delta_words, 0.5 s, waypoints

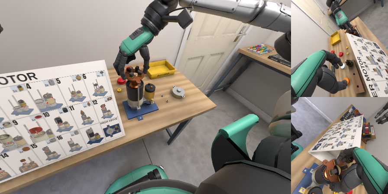R -29 206 299, 0 100 2, -92 1 -40, 67, tips 15 6 124, 24 88 125, 6 87 125, -10 43 56, -22 42 51. L -365 84 235, -1 100 1, -83 0 -55, 41, tips 15 -19 124, 24 -75 126, 6 -75 126, -10 -40 66, -21 -39 59. Base. Camera 421, 4 75 67, 100 -5 0

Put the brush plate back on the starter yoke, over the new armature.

R down 13 tipaway 1 close 15t500510500i499495500m500496500r500500500l500500500 L right 0 close 1t500500500i500500500m500500500r500500500l499500500 B500500500
